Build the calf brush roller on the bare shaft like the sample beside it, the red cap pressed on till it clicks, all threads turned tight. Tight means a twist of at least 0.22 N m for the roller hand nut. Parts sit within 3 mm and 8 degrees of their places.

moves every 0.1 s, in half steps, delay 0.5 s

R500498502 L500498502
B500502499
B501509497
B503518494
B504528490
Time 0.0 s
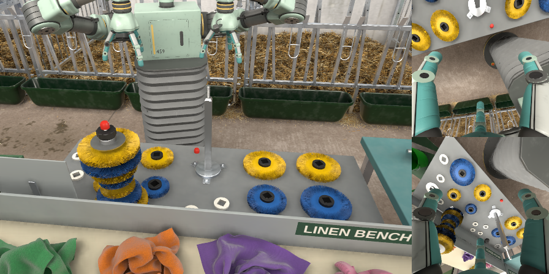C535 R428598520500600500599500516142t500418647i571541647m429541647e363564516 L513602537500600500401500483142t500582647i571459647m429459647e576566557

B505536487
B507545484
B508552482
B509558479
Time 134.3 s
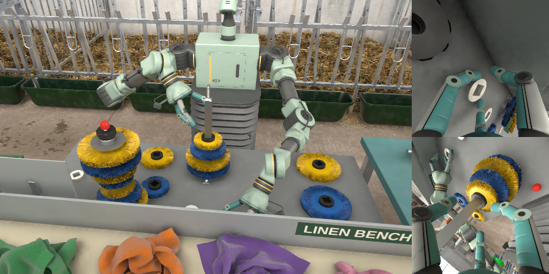C535 R486649496553577464516532593078t500444646i526515647m452528646e401642538 L521699410452569447492436424056t500528646i506497646m437464646e583656503

Lm504502501
Lm504503501
Lm504503501
Lm504503501
Li503496502m505502501
hold
Lm505502501
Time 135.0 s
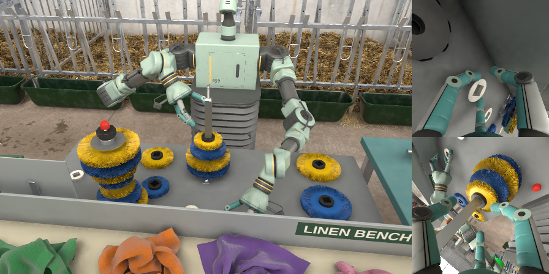C535 R486649496553577464516532593078t500444646i526515647m452528646e401642538 L521698410452569447492436424053t500528646i506496646m441466647e583656503

hold
hold
hold
R493490507t500506500i513507500m505497500 L501500504497500495500
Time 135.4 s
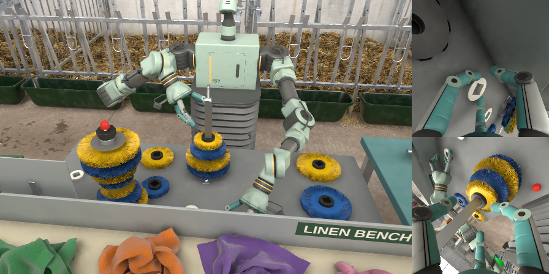C535 R486649496553577464516532593078t500444646i526515647m452528646e401642538 L521698410451569447492436424050t500528646i507496646m445469649e583656503

R480482511502500500500 L501500504493500493500
R459488503507502507500t500506501
R441506487512506514500t500505501m505497501 L501498504m503500500
R432536461518508524500t500505500m505497501 L502486502i500497501
R431560441523510529500i496498499m505497500 L502466502
R434576427527510533500t500509498i488493497m512493498 L501432508500500500500
R437582422526510535500t500501500i501500500m501500500 L499400518i498499499m501501500
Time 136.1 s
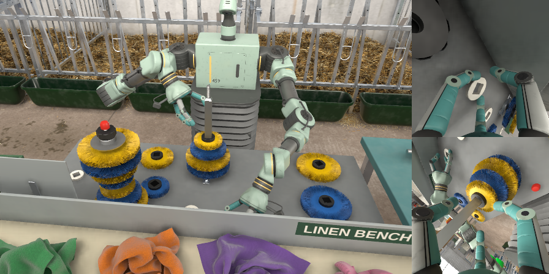C535 R485648496553577464516532593079t500448646i534520647m455526646e401642538 L521698410452569446491435425050t500528646i507496647m446470649e584656503

R437584420526510535500 L493378537500502500500m502501500
R437586420526510535500m495503501 L490370553500504500500
R437586420526512535500 L486366567500506500500
R437586422526512535500 L483366572502506500500
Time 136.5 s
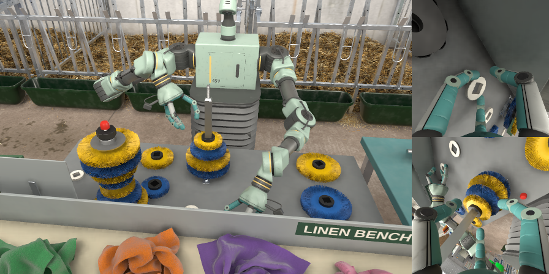C535 R476652492545584469516526595074t500454647i538522647m460523647e398638540 L521697410454569445490434426052t500528646i509494648m446469649e584655503

R440582424524510535500i501501500 L482366576500506500500
R445576431523510532500 L482366576502506500500
R455560443518508526500 L482366578500508500500
R465544457513506521500 L484366576
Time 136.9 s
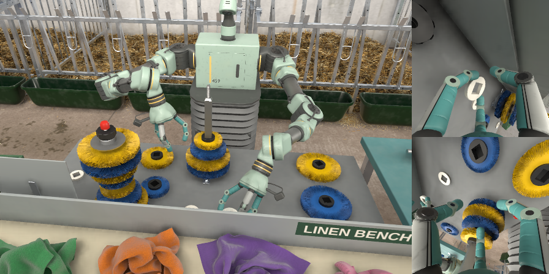C535 R465665479527594481517514597072t500456647i537521646m462522647e402635536 L520681414453569445489434426052t500528646i509494648m446469648e590648502

R480524476 L482366576500508500500
R490510490503502507500 L482366576
L482366576502508500500
L482366576
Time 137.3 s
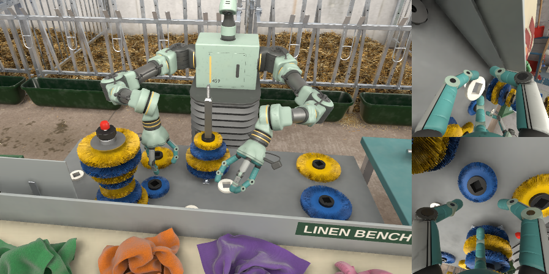C535 R455679467509599494521504598073t500455647i539522646m461523647e410632528 L517661425451569447487434426052t500528646i509494648m446469648e597637502

L482368576500508500500
L482368578500506500500
L481376584500506500500
R502498502 L478386591500506500500
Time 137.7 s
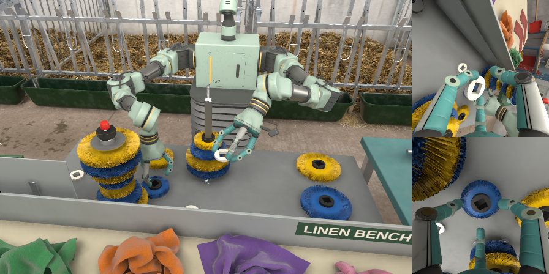C535 R450685462500600500524500597074t500455647i539522646m461523647e416631524 L514640436450569448484434427052t500528646i509494648m446469648e599625502

L475412605500508500500
L473436615
L474464621500506500500
L475484617500506500500
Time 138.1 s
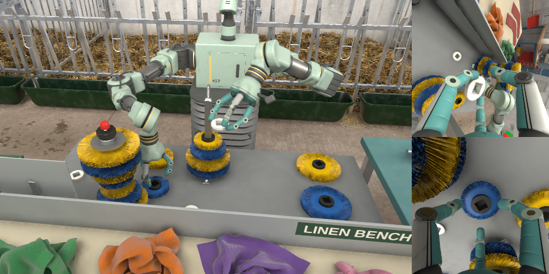C535 R450685462500600500524500597074t500455647i539522646m461523647e416631524 L511620448448569450482434427052t500528646i509494648m446469648e599611503

L478496602
L484502578
L489502549
hold
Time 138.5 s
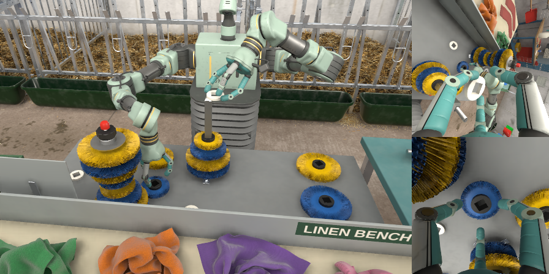C535 R450685462500600500524500597074t500455647i539522646m461523647e417631524 L507605463446569452479434428052t500528646i509494648m446469648e597600505

hold
L501498504
hold
hold
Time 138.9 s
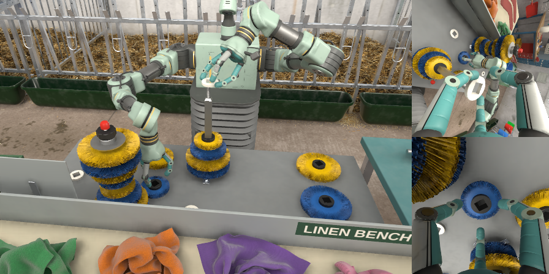C535 R450685462500600500524500597074t500455647i539522646m461523647e417631524 L503603480445569453478434428052t500528646i509494648m446469648e597596507

hold
hold
L504498503
hold
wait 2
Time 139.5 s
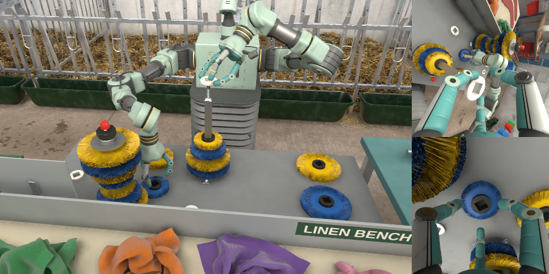C535 R450685462500600500524500597074t500455647i539522646m461523647e417631524 L503603482445569454477434428052t500528646i509494648m446469648e596595507

hold
L500502500498504502500
L498508500494508501500
L496530497494510501500
L496554499494510501500
L498570500496506501500
L500574502
L502562502
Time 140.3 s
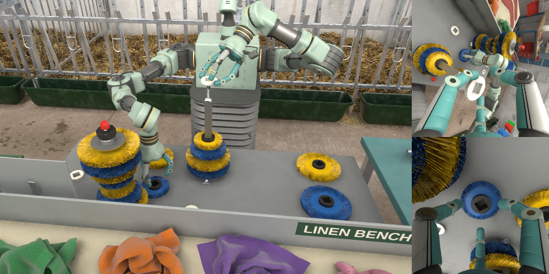C535 R450685462500600500524500597074t500455647i539522646m461523647e417631524 L503603483445569454477434428052t500528646i509494648m446469648e597596507

L501552504
L501546504
L502550502
L502570502
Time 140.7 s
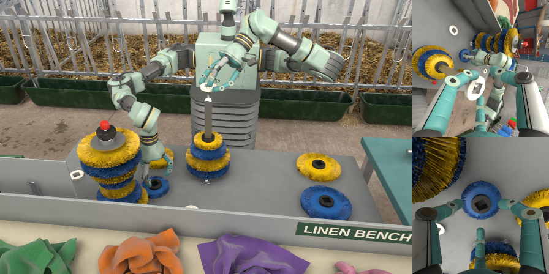C535 R450685462500600500524500597074t500455647i539522646m461523647e417631524 L502610482442568454474432432052t500528646i509494648m446469648e598602505

L502592502
L502614502
L502626502
L502624502
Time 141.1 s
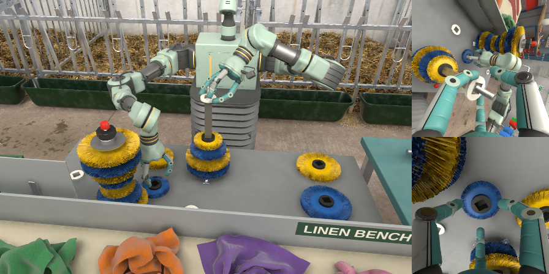C535 R450685462500600500524500597074t500455647i539522646m461523647e417631524 L502620482442567454474431432052t500528646i509494648m446469648e600608504

L501614504
L501588504
L499562504
L500534502
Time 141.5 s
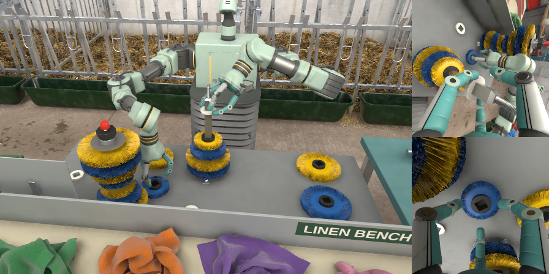C535 R450685462500600500524500597074t500455647i539522646m461523647e417631524 L502632482442567454474431432052t500528646i509494648m446469648e602617503

hold
hold
L502498502
hold
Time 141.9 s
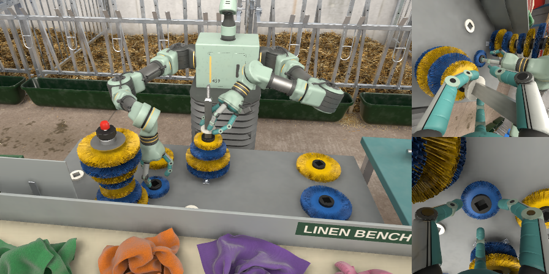C535 R450685462500600500524500597074t500455647i539522646m461523647e417631524 L502651482442567454474431432052t500528646i509494648m446469648e603630503

hold
Li498504498m497498499
Li498505498m496498499
Lm496498499
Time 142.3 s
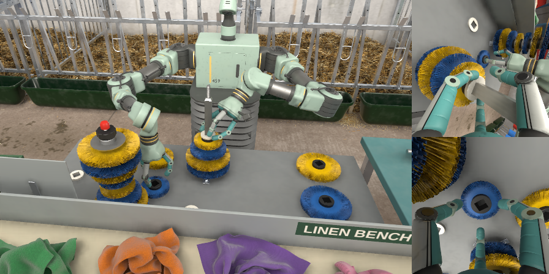C535 R450685462500600500524500597074t500455647i539522646m461523647e417631524 L502656482442567454474431432052t500528646i509494648m446469648e604634503

Li498502499
Li499499500m497498499
hold
Li500498501m497498500
Li501499501m498499500
Lm498499500
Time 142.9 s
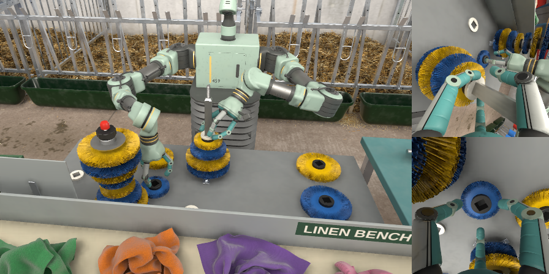C535 R450685462500600500524500597074t500455647i539522646m461523647e417631524 L502656482442567454474431432052t500528646i507498646m443467647e604634503

Lm498499500
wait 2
R500508502t500505500i496497500m504497500 L514494513
R499520504 L528486525
R499536506t500505500i496498500m504497500 L553468544
R501542508t500505500i496498500m505497500 L570452549
R501542506t500505500i496498500m505498500 L573450511500502500500
R501534504t500505500i496498500m505498500 L564458459502506500500
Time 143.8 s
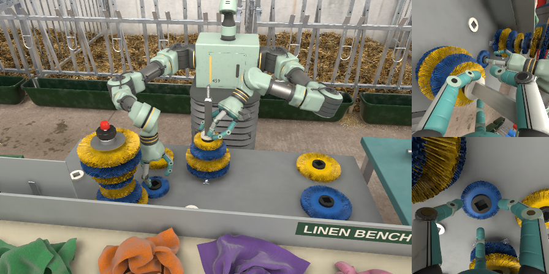C535 R450685462500600500524500597074t500455647i539522646m461523647e417631524 L502656482442567454474431432057t500528646i507496647m437464647e604634503

R502522502t500505500i496498500m505497500 L546476403502508498500
Rt500505500i496498500m505497500 L531488371502508498500
Rt500505500i496498500m505497500 L520496355502508500500
Rt500502500i496498500m504497500 L516502353500508500500
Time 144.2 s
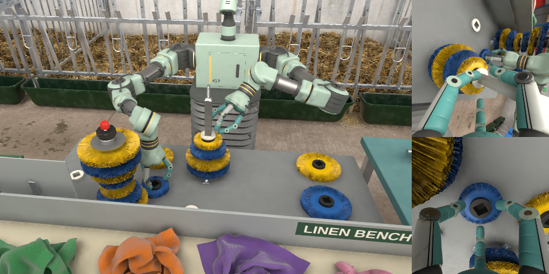C535 R450691462500600500524500597061t500462647i534520647m466519647e416634524 L510651488442567454474431432057t500528646i507496647m437464647e609631505

Rt500500499i496497500m504497500 L511508350500508500500
Ri500499500m504497500 L508516353500508500500
Rt500512496i487493495m513493495 L497534359500510500500
Rt500524492i474486488m525486487 L487556370500510500500
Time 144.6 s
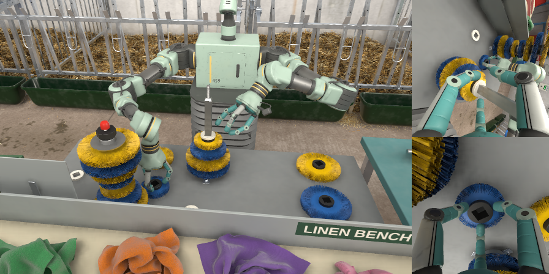C535 R450694462500600500524500597050t500468647i530517647m472517647e416637524 L517647474440568457471432433057t500528646i507496647m437464647e617630509

Rt500531486i465480479m534481478 L470582393500510500500
R497496504 L460604420500510498500
R499482504 L448620452500510498500
R499462504t500528487 L441628477500510498500
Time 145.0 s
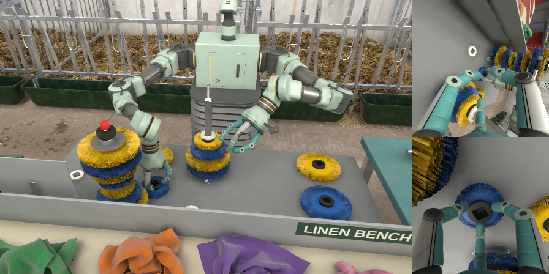C535 R450694462500600500524500597047t500467646i528516647m474514647e416637524 L519649451438568461468433433057t500528646i507496647m437464647e614632507

R503428509500498500500m532480479 L438628495500508500500
R507400516500494500500 L442622504500506500500
R513378531500490500500e491436503 L452600508500506500500
R521368544500484500500 L464576508
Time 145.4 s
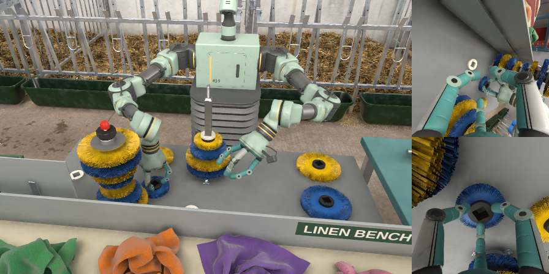C535 R450695462500600500524500597042t500471646i526516646m476515646e416637524 L514662434436569465464433435057t500528646i507496647m437464647e602636503

R525364555500480500500 L479544506
R526362561500478500500
R527362564500478500500
R527360564500478500500
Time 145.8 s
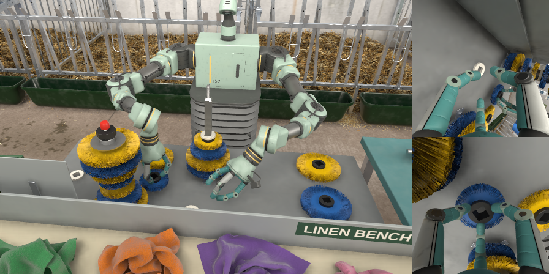C535 R450685463500600500523500597042t500471646i526516646m476514646e415632525 L505682432435569469460434436057t500528646i507496647m437464647e592647502

R528360560500478500500
R529358554502476500500
R533356544502476500500i467478479
R537356533502476500500
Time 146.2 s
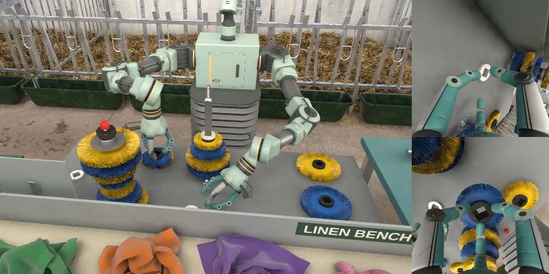C535 R454664471500600500513500599042t500471646i526516646m476514646e413620527 L501690432435570470459434437057t500528646i507496647m437464647e587652503

R540354515500476500500
R543356500500476500500
R546358480500476500500
R553364467500476500500
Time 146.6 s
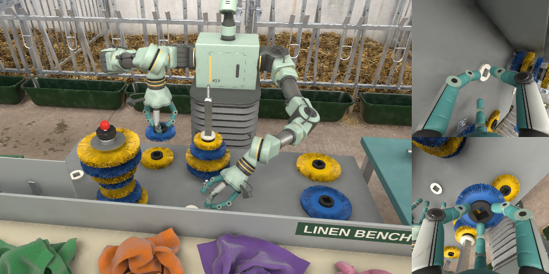C535 R458642480500600500500500600042t500471646i526516646m476514646e412606530 L501690432435569470459434437057t500528646i507496647m437464647e587652503

R568380470500474500500
R586398483498474500500
R602430508498474500500
R610458530498476500500e579480490
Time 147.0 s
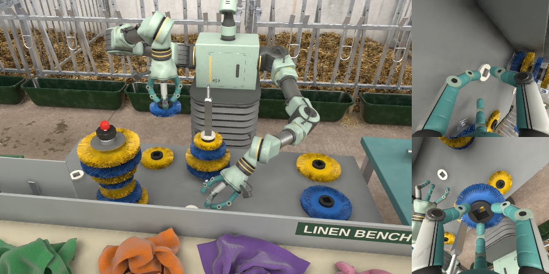C535 R464620482500600500487500599042t500471646i526516646m476514646e419588532 L501690432435569470459434437057t500528646i507496647m437464647e587652503

R611484548500478500500
R606498554500480500500
R589504548500484500500
R570502539500488500500
